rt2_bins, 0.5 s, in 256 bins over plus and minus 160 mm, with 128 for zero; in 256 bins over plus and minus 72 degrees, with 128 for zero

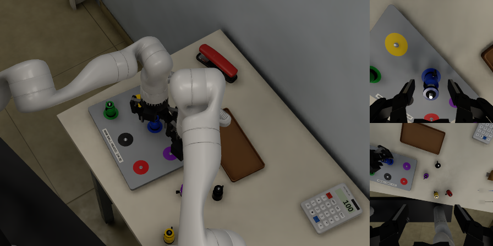R 378 -263 302, 0 0 -100, 0 -100 0, 85. L 485 -25 55, 0 0 -100, 48 -88 0, 65. Camera -112 -672 1594, 37 33 -87, 70 -71 3

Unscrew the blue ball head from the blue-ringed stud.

0 128 128 128 128 128 128 0 128 128 128 128 128 75 61
